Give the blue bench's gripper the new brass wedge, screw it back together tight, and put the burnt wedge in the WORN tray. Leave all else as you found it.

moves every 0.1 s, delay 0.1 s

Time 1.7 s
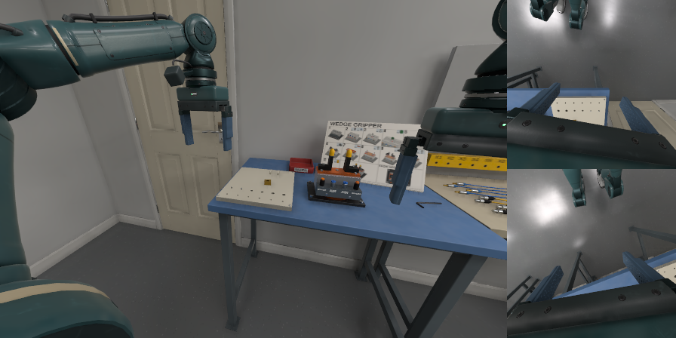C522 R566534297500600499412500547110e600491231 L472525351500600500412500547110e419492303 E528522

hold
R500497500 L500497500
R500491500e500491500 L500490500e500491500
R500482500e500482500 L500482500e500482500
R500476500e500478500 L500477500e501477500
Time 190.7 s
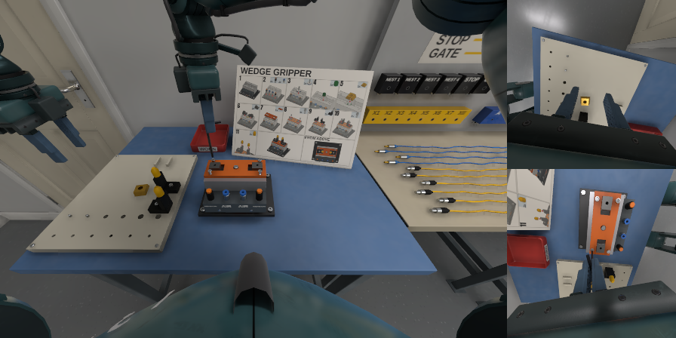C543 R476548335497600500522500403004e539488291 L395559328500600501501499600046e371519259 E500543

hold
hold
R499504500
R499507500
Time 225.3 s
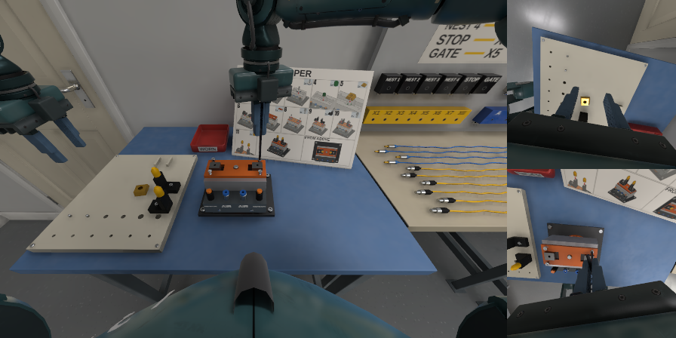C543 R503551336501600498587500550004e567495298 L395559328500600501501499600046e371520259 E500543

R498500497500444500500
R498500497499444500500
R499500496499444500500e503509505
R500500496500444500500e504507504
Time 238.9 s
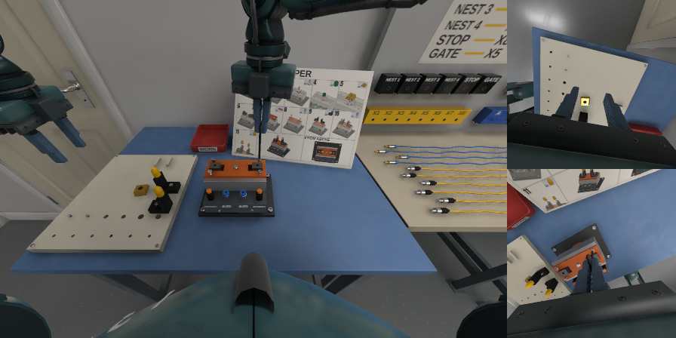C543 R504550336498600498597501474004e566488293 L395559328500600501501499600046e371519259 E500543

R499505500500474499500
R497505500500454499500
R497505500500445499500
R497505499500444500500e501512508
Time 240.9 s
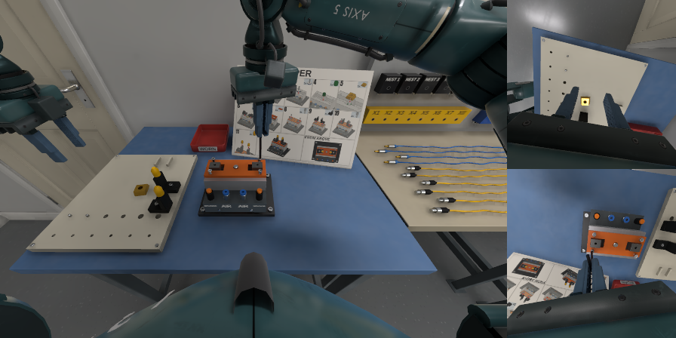C543 R505550333500600502414501449004e574510305 L395559329500600501501499600046e371519259 E500543

R501504502500466500500
hold
hold
hold
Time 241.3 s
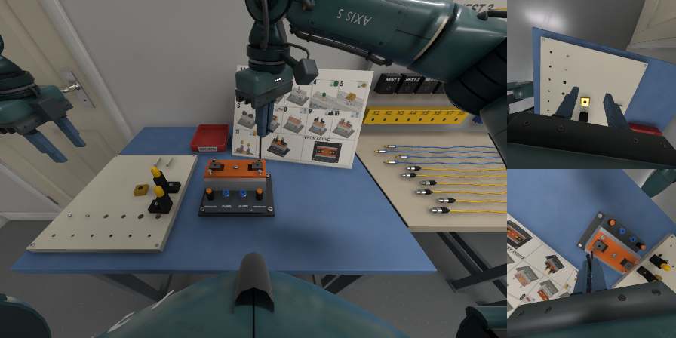C543 R506550333499600502433501426004e574511305 L395559329500600501501499600046e371519259 E500543

R498498500500524500500
R497493499500548500500
R497492498500557501500e496485495
R497496498500558501500e496486495
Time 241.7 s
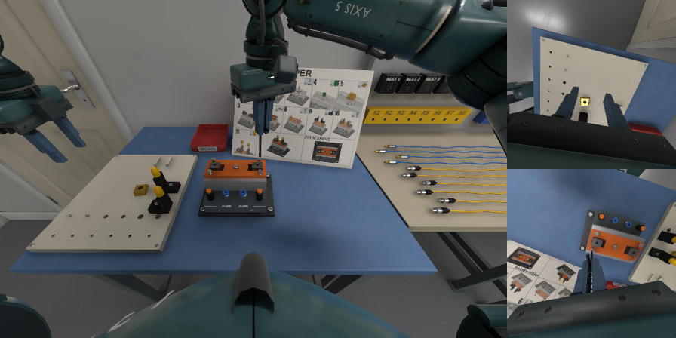C543 R505548332500600502404501473004e573507304 L395559328500600500501500600046e371519259 E500543

R497499500500558501500e495488496
R496500501499558501500
R496500501499558501500
R497500502500558500500e493488495
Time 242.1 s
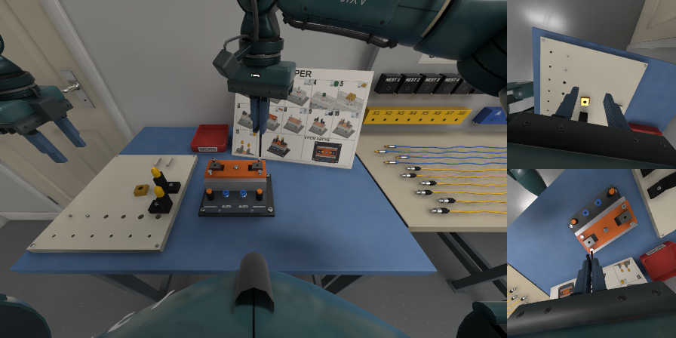C543 R503548333501600501418501557004e570503303 L395559328500600501501499600046e371519259 E500543

R498500503500558500500
R498500503500558500500
R499500503500558500500
R500500504500558500500e496489493
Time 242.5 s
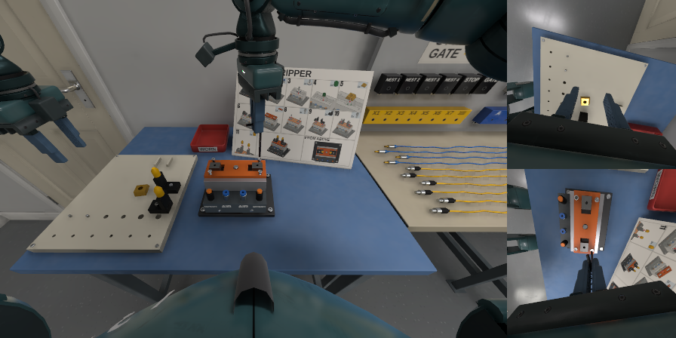C543 R502548334502600499491501600004e568498300 L395559328500600500501500600046e371519259 E500543

R501500504500558501500e497487492
R501500503500558501500
R502500503500558500500
R502500503500558500500
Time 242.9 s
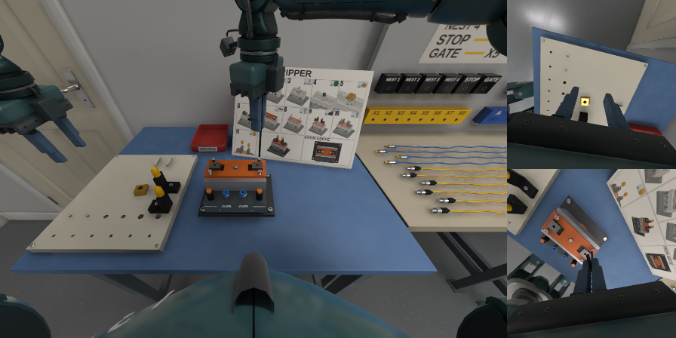C543 R503548335501600498571501571004e567493297 L395559328500600501501499600046e371519259 E500543

R503500502500558500500
R503500501500558500500e498486490
R504500500500558500500
R503499500500554500500
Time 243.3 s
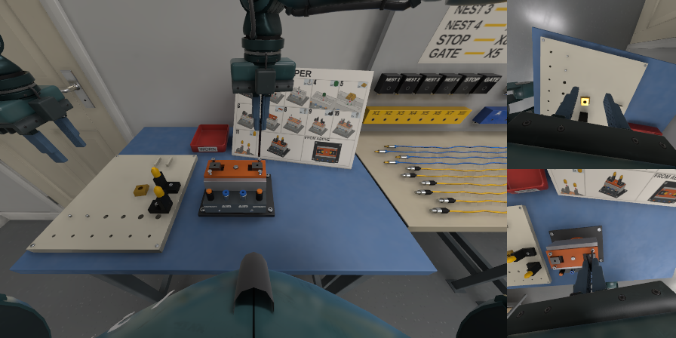C543 R504548336499600498600501491004e566488293 L395559328500600501501499600046e371519259 E500543

R502500500500534500500
R501500500500512500500
hold
hold
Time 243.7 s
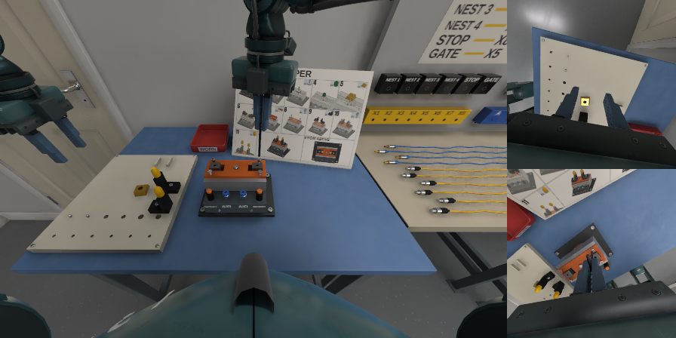C543 R505548336499600498592501462004e566486292 L395559328500600500501500600046e371519259 E500543

R500502500500495500500
R500504500499490500500
R500505500499491500500
R500504500500495500500
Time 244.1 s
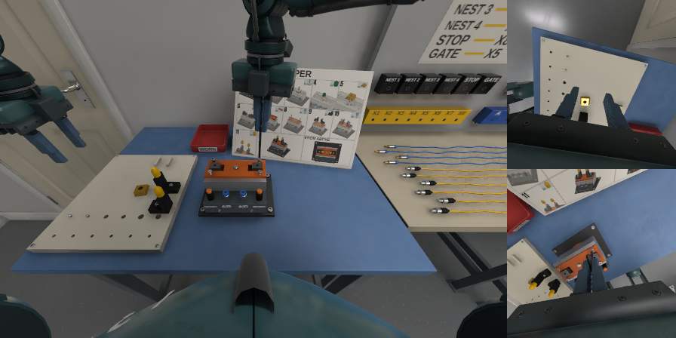C543 R505549336499600497596500471004e566488293 L395559328500600500501500600046e371519259 E500543

R499505500501496500500
R499506500500492500500
R498505500500474500500
R497501500500455500500e501509506
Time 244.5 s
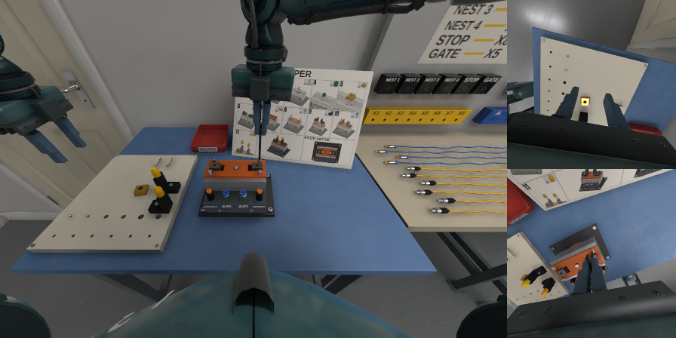C543 R504551336500600498600500491004e566490295 L395559328500600501501499600046e371520259 E500543

R497501499500446500500
R497501499500444500500
R497501498500444500500
R498501498500444500500
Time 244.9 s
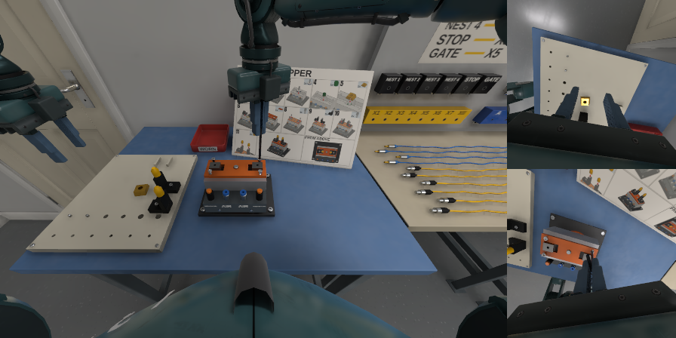C543 R503551335501600498575500567004e567494298 L395559328500600501501499600046e371519259 E500543

R498501497500444500500e502509506
R499501497500444500500
R500501497501444500500
R500501497500444500500
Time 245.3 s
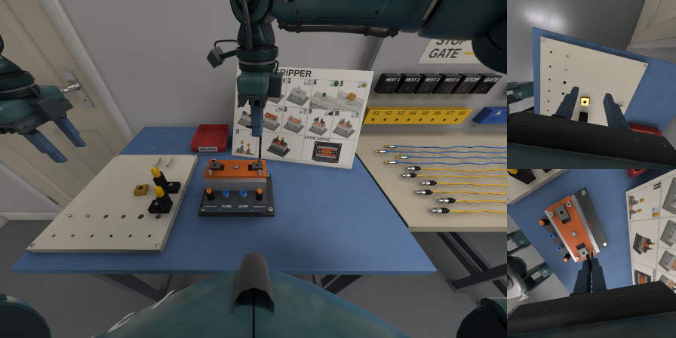C543 R502551334502600500500500600004e568499301 L395559329500600501501499600046e371519259 E500543

R501501497500444499500e505509504
R502501497500444499500
R502501497500444500500
R503501498500444500500
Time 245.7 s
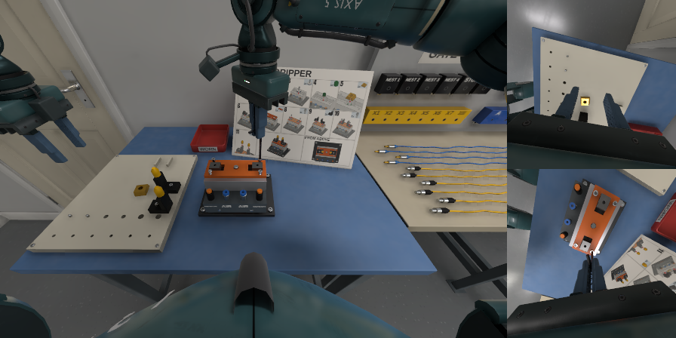C543 R503551333502600502425500566004e571503303 L395559328500600501501499600046e371519259 E500543

R503501499500444500500e506509503
R503501499500444499500
R503501500500444499500
R504501501500444500500
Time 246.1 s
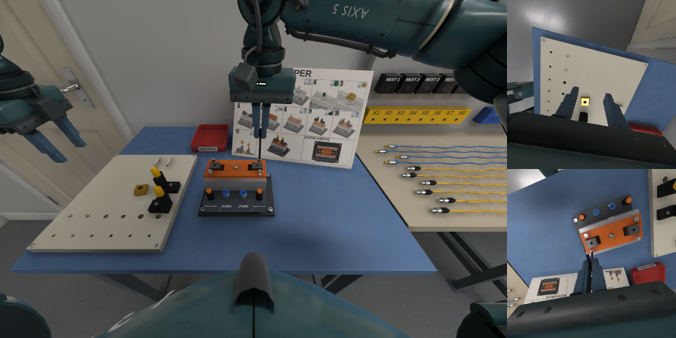C543 R504551332500600502401500488004e573508304 L395559328500600501501499600046e371519259 E500543

R503501502500444500500e504509503
R502500502500448500500
R501500501500468500500
R501500500501488500500
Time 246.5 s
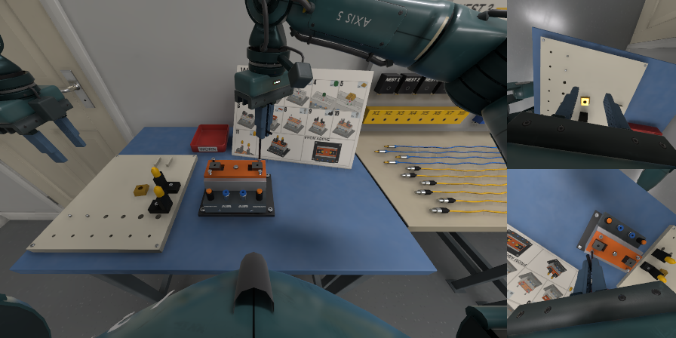C543 R505551333498600501431500427004e575511305 L395559328500600501501499600046e371519259 E500543

R500500500
hold
hold
R500495500 L510500500
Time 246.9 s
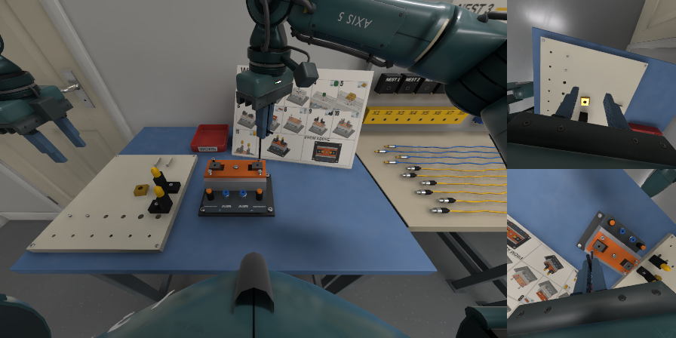C543 R505551333498600502433500426004e575511305 L395559328500600501501499600046e371519259 E500543

R501490499500501500500 L523500500500500500526
R508491496500503500500 L539499501
R517495493500506500500 L551498501e512483517
R528497488500507500500 L559497500e516479521
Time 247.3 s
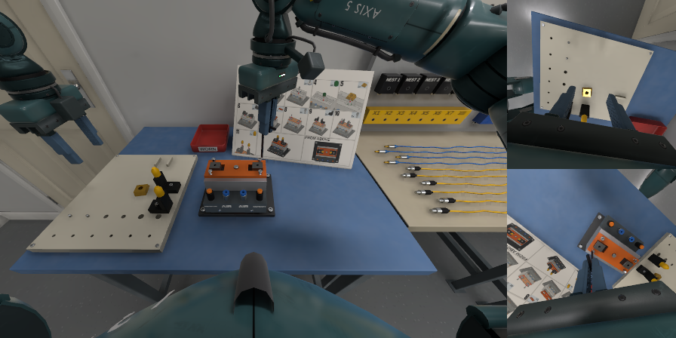C543 R509547331498600502430501429004e578510304 L411559329500600501501499600067e374515264 E500543

R537497484499507500500 L560496500e519480524
R545496480499507500500 L560497500e522482527
R550496479500507500500 L560498501e526481528
R552496478500507500500 L561498501e530480528
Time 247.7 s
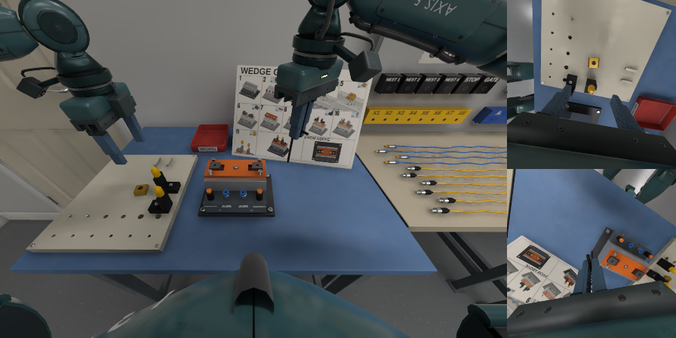C543 R528546323498600503422500437004e596511296 L437558329499600500501500600072e384507275 E500543

R552496478499507500500 L561498500e534482528
R548497479499506499500 L561499500e537484527
R544497480499506499500 L560500501e540486527
R540498482499507499500 L560502501e542489526
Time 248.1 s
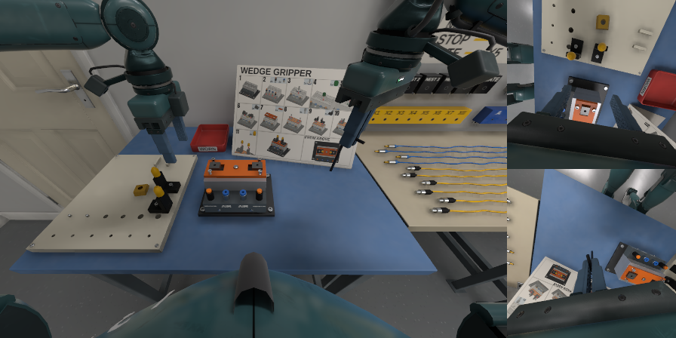C543 R548545314499600502417500445004e613515283 L463557329499600500501500600072e400499288 E500543

R537499484500507500500 L559505501e544492524
R532500486500507500500 L552510501e541497520
R527500488500507500500 L543515500e534502516
R522500490500507499500 L526517500e521505511
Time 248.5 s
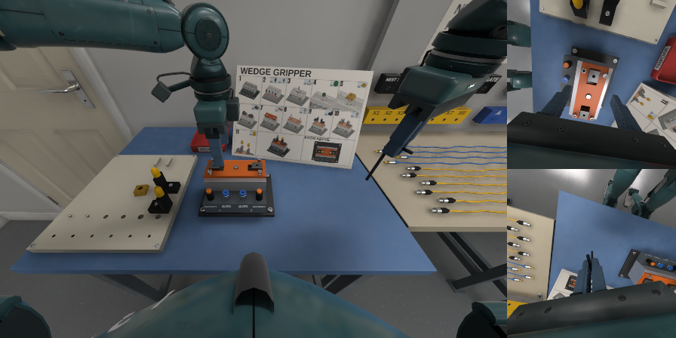C543 R563544307499600503411500454004e622519271 L486561329499600500501500600072e418497297 E500543

R518501492500507500500 L511516501e508505506
R512504495499507500500 L502510501
R507506497499506500500 L500504500
R503504499500504499500
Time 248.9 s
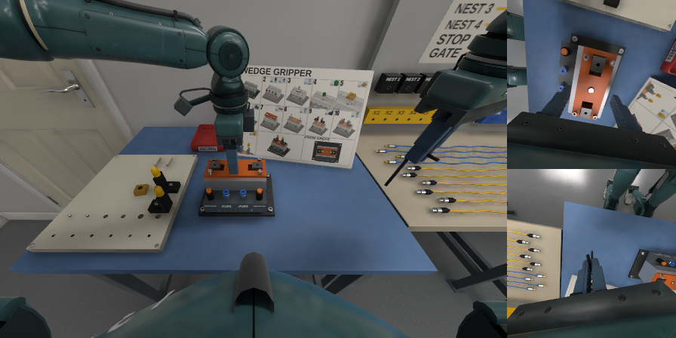C543 R568546305499600502407500463004e626521266 L489566329500600500501500600072e421499299 E500543

hold
R499500500500500500500
hold
L500501500
L499507500
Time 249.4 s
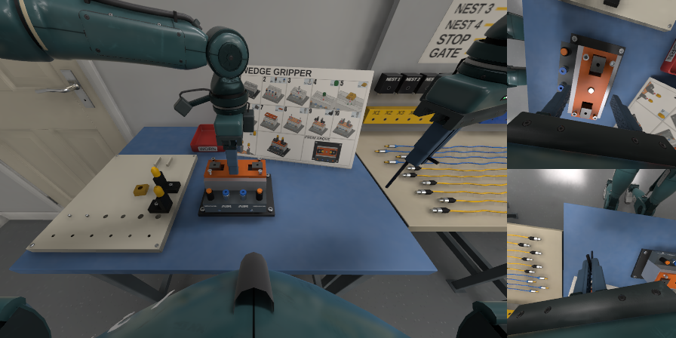C543 R568546305499600502406500465004e626521266 L489566329500600501501499600072e421499299 E500543

L499513499
L500514499499500499500
L500511500
L500507501500500500500
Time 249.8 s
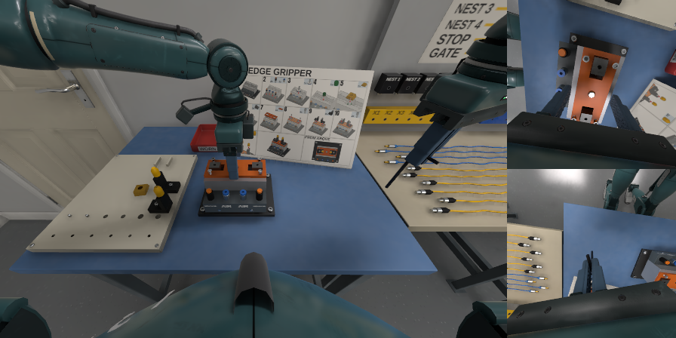C543 R568546305499600502406500465004e626521266 L489571328501600500501500600072e420501300 E500543

hold
hold
L500500499500500500460
L500500499500500500460
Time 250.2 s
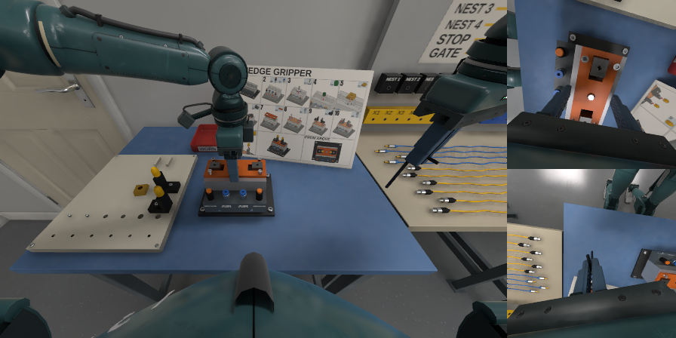C543 R568546305499600502406500465004e626521266 L489572329500600500501500600072e420502300 E500543

L500499500500500500460
hold
hold
L500500500500500500460
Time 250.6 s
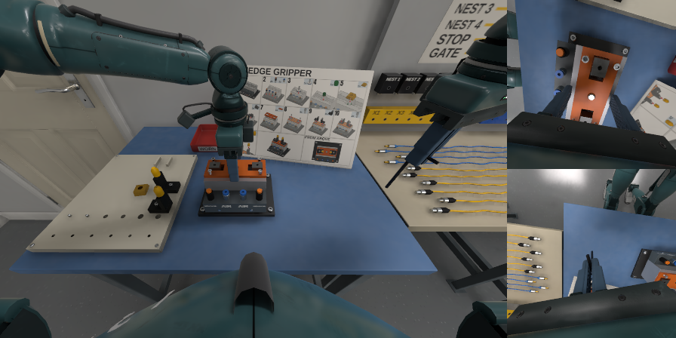C543 R568546305499600502406500465004e626521266 L489572328500600500501500600061e420501300 E500543

L500501500500500500460
L500501500500500500490
L500500500500500500490
L500495500500500500490
L500490500
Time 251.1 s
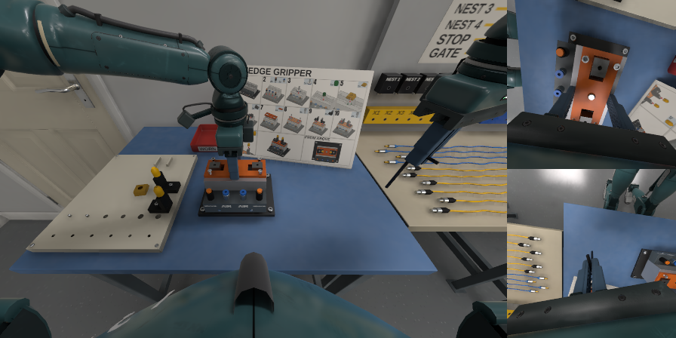C543 R568546305499600502406500465004e626521266 L489571328500600500501500600059e420501300 E500543

L500486500
L500484500e500491495
L500485500
L500488500
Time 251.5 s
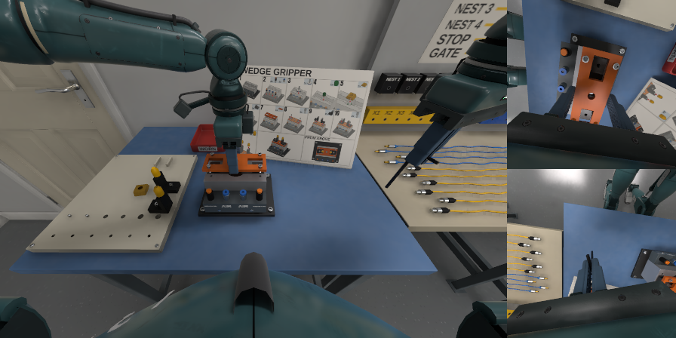C543 R568546305499600502407500465004e626521266 L489565328500600500501500600059e420499298 E500543

L500493500
hold
hold
hold
L491494501
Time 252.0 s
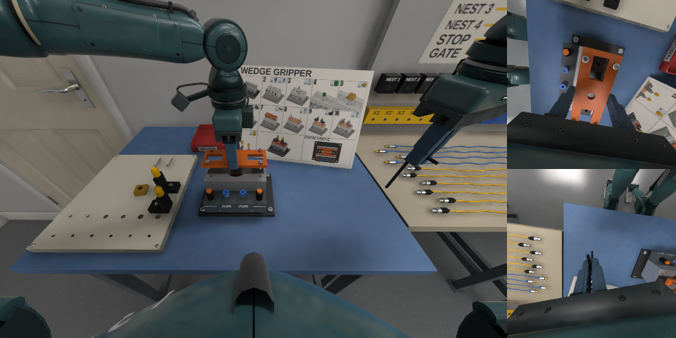C543 R568546305499600502406500465004e626521266 L489563328500600500501500600059e420498298 E500543

L479488503
L462488506e470500487
L447492509e461503482
R500500500 L439496510e458508480
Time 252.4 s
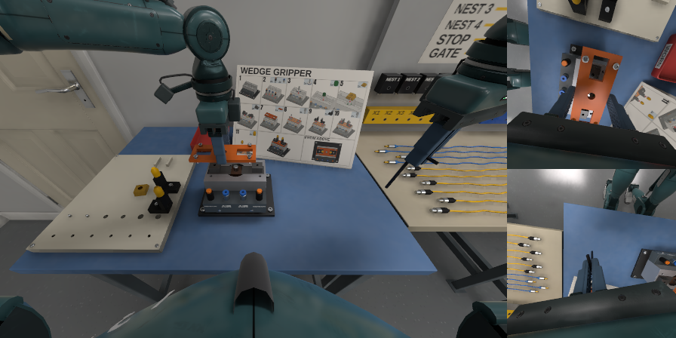C543 R568546305499600502406500465004e626521265 L477560330501600500501500600059e408499293 E500543

L437500510e459512479
L437504510e462515478
L437506510e466516478
L438509510e469517479
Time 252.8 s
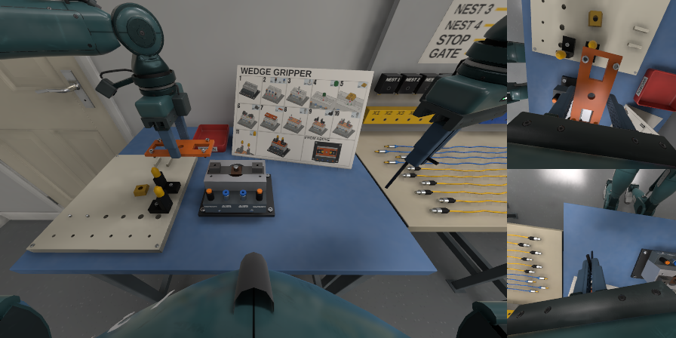C543 R569546305499600502406500465004e626521265 L449560335501600500501500600059e391505283 E500543

L439512510e473517480
L439516510e477518481
L440519510e480519483
L443525509e483519486
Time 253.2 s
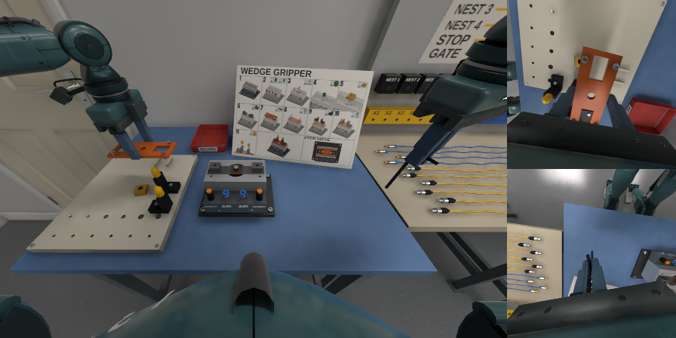C543 R569546305499600502406500465004e626521265 L423566339501600500501500600059e381513275 E500543

L448532508e487518489
L459538507e491517494
L472541505e494517498
L485534503e497512500
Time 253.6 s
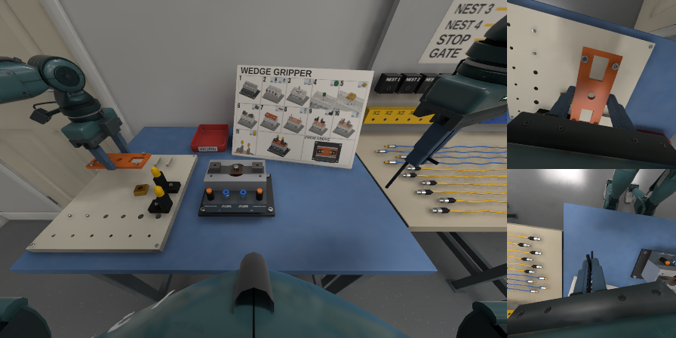C543 R569546305499600502406500465004e626521265 L402581343501600500501500600059e376521272 E500543

L495525501e499507501
L500516501
L501511500
L500506500
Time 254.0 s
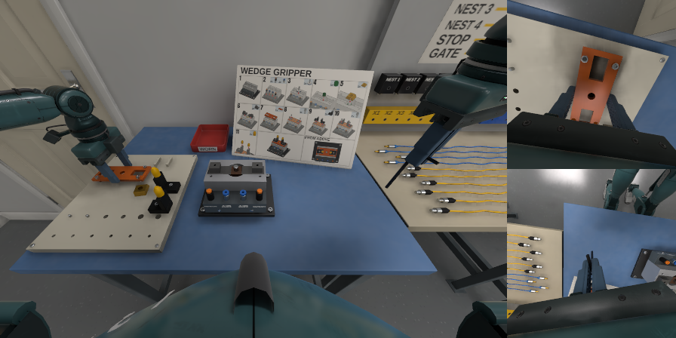C543 R568546305499600502407500465004e626521265 L400592343500600500501500600059e376523273 E500543

hold
L500500500
hold
L500500500500499500513
hold
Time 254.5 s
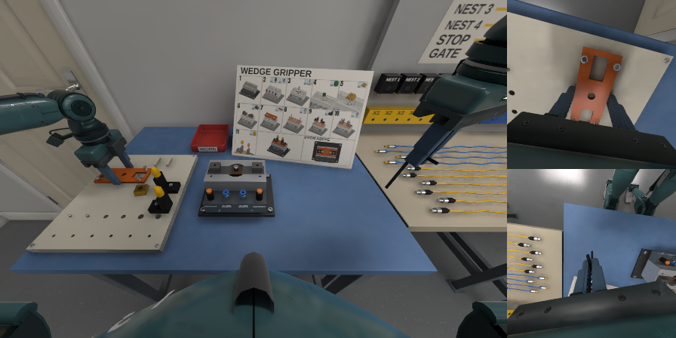C543 R568546305499600502406500465004e626521265 L400592343500600500501500600059e376524273 E500543

hold
hold
L500499500
L500491500
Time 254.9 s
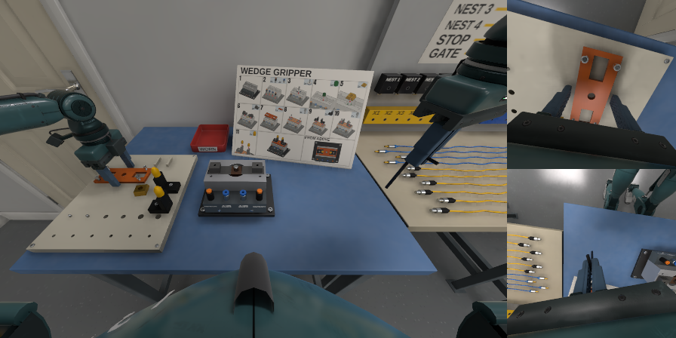C543 R568546305499600502406500465004e626521265 L400592343500600500500500600072e376523273 E500543

L503480500500501500463
L513468498
L525461495500500500500
L538463493e507482503
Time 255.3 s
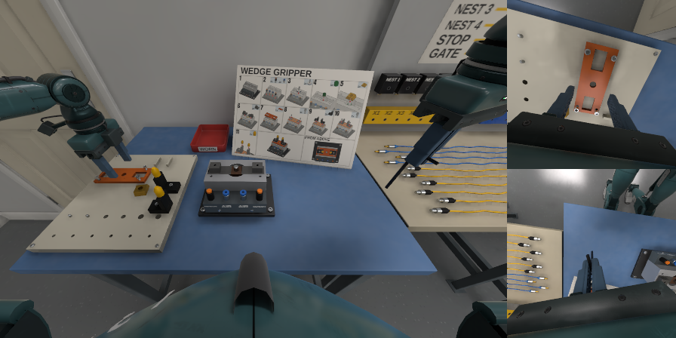C543 R568546305499600502406500465004e626521265 L405580342500600500501500600053e377520272 E500543

L547470491e511480508
L552476490e514482512
L554480490e516483514
L556483490e519483516
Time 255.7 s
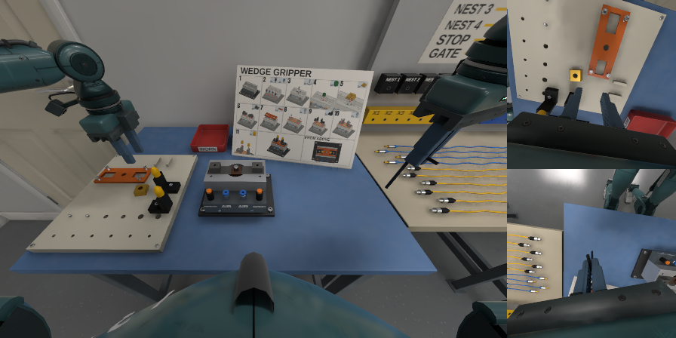C543 R568546305499600502406500465004e626521265 L427568338500600500501500600035e382512277 E500543

L556486490e522483518
L557489489e525484519
L557491489e529484520
L557493490e531485520
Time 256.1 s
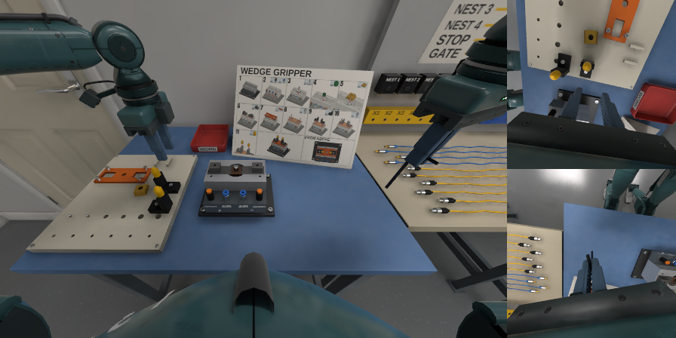C543 R568546305500600502406500465004e626521266 L452563333500600500501500600035e394504285 E500543

L556496490e533487520
L549501491e531491517
L540505493e527495514
L524509496
